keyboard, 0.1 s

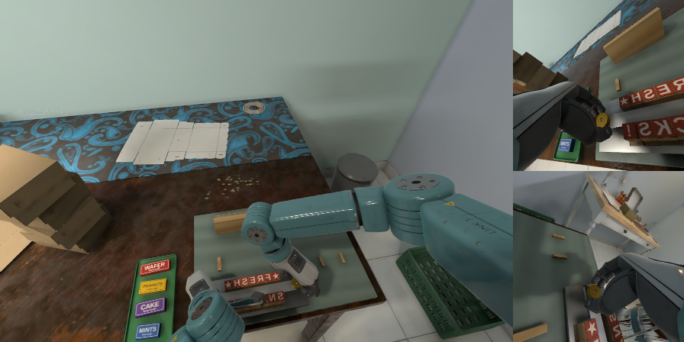R 102 623 219, 0 100 0, 83 0 -56, 30, tips 15 24 125, 24 69 126, 7 70 126. L -115 623 179, 0 100 0, 61 0 -79, 29, tips 15 -25 124, 24 -69 125, 6 -69 125. Base. Camera 1421, 0 72 70, 100 0 0

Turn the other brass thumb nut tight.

R> e1 x12 index 0 -1 0 middle 0 -1 0 L> r1 e1 x8
